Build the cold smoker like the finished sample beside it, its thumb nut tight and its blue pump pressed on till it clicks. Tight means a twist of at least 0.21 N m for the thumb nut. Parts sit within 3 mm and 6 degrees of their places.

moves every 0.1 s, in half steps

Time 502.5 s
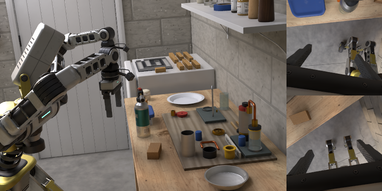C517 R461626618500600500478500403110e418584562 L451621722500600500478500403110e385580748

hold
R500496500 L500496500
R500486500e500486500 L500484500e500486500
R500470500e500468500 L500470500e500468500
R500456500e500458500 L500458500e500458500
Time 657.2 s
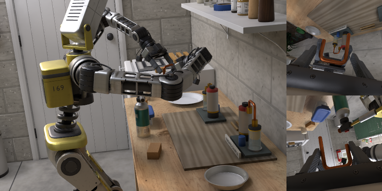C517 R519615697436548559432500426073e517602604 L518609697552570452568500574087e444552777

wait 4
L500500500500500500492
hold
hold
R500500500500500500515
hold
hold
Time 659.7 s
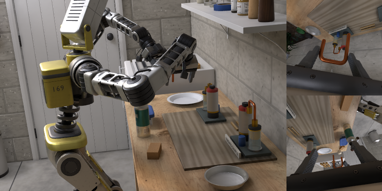C517 R526608640490582557402500482088e489589558 L519609697552570452568500574073e444552777

R492500395472538496500
R489500395472538499500
R490500402474536500500
R492500411477532503500
R492500428481526502500
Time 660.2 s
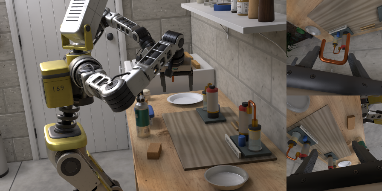C517 R523608614506593537401500515088e474589549 L518609697552570452568500574073e444552777

R495498451487518503500
R496498472491510502500
hold
hold
hold
B500500496
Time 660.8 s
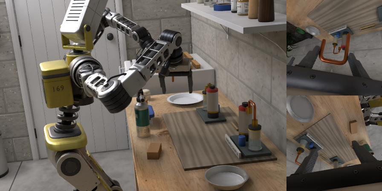C517 R523608608508594532402500522088e471590548 L519609697552570452568500574073e444552777

B500500485
B500500469
R500502497 B500500454
R499502496 L500500497 B500500442
B500500434
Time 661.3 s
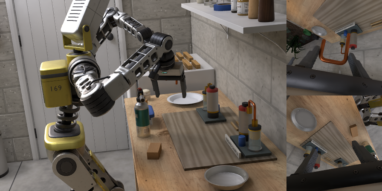C517 R514608595512594531406500534088e455590542 L522609684546570446577500564073e458552772

B500500430
B500500430
B500500434
B500500442
B500500454
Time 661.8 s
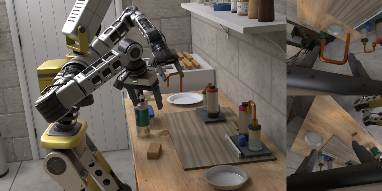C517 R493608573519594527417500556088e423590536 L523609657531570436590500544073e483552758

B500500468
B500500484
R504498502 L501500503
hold
hold
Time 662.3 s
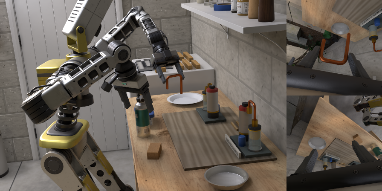C517 R488608568520594526421500561088e416590535 L522609651527570434592500538073e488552754

R498500499
hold
hold
hold
L509502518500494500500
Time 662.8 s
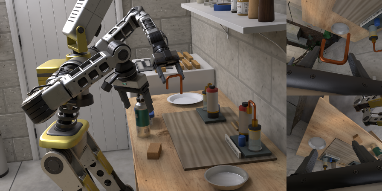C517 R488608568520594526421500561088e415590535 L522609651527570434592500538073e488552754

L520506540500486500500
L530508563498478499500
L537510576498474499500
L540512584498470499500
L544512586498470499500
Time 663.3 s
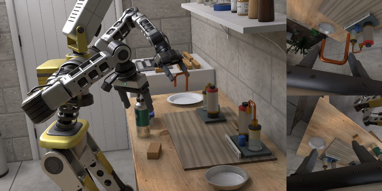C517 R488608568520594526421500561088e415590535 L531612670542569441581500558073e481554764

L543512587499470497500
L543512587501470498500
L543512587500470500500e472528542
L543512587498468499500e473534540
L542514589499468497500
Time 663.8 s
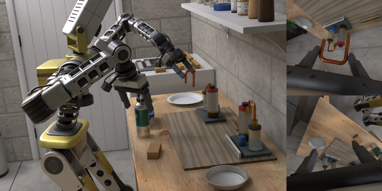C517 R488608568520594526421500561088e415590535 L543615693557568454562500578073e473561776

L540512588499470497500
L540512588500470500500
L542512589500470500500
L540512588499470497500e483528520
L540512588499470497500e485530519
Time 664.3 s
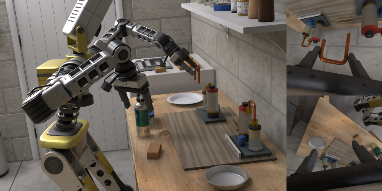C517 R488608568520594526421500561088e415590535 L553619717569567471538501592073e467568783

L540512588501468498500e487524516
L540512588501468498500
L539510590499470497500
L539512590499470497500
L537516589501470498500
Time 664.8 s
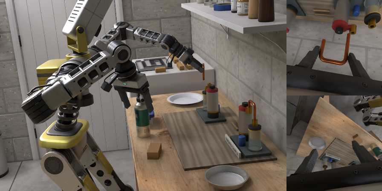C517 R488608568520594526421500561088e415590535 L564622741575565492511501599073e464573786

L536522586501470498500
L532534577501474498500
L528544564501478498500e515514497
L518542543501484498500
L510532525501490498500
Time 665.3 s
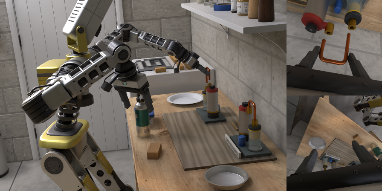C517 R488608568520594526421500561088e415590535 L571632758576564507491500600073e467575785

L503516511
L501506503
hold
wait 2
L498508499
L498516499
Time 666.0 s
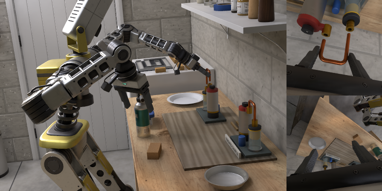C517 R488608568520594526421500561088e415590535 L571634759576564508490500599073e468576785

L497518501
L500514500
L500512500
L500512500
hold
